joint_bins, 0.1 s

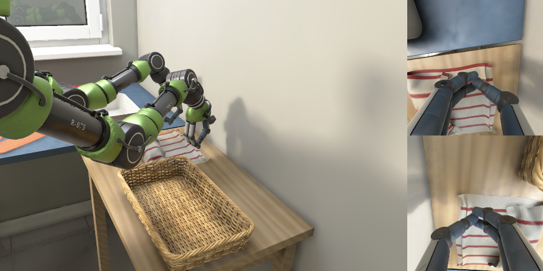R joints -28 45 59 -20 -69 -150, 713 80 866, 0 0 -100, -100 1 0, 0, tips 0 -3 143, 12 3 145, -12 2 145. L joints 10 42 65 22 -73 146, 757 298 863, 0 0 -100, 91 -42 0, 0, tips 0 4 144, 12 -3 146, -12 -3 146. Torso joints 537. Base. Camera 42 -697 1389, 60 67 -43, 76 -65 5

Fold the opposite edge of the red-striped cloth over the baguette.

129 130 123 128 131 128 53 128 122 128 128 132 127 128 131 127 128 130 123 128 131 127 48 128 134 127 128 126 126 128 125 127 128 128 128 128
